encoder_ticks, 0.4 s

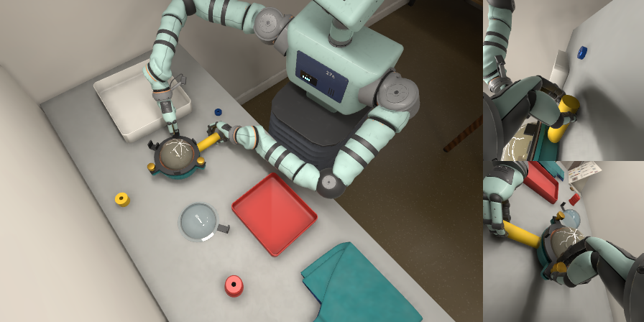R joints 63 90 -61 105 124 -51 -18, 501 -314 92, -1 -1 -100, 59 81 -1, 18, tips 13 23 104, 18 53 106, 4 55 106. L joints 72 16 -77 95 43 -33 12, 405 -215 20, 36 -38 -85, 17 92 -35, 25, tips 11 -19 104, 17 -57 105, 4 -57 105. Torso joints 196. Base. Camera 810 274 979, -36 -32 -88, -67 74 1
2760,3067,1355,3244,3463,1462,1838,18,13,23,104,18,53,106,4,55,106,2863,2229,1174,3123,2537,1667,2188,25,11,-19,104,17,-57,105,4,-57,105,196,0,0,2048

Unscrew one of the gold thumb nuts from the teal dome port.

2769,2978,1404,3091,3707,1176,1530,3,14,40,99,17,41,102,4,49,103,2865,2230,1174,3126,2538,1668,2186,10,20,-71,68,17,-19,82,4,-34,94,196,0,0,2048
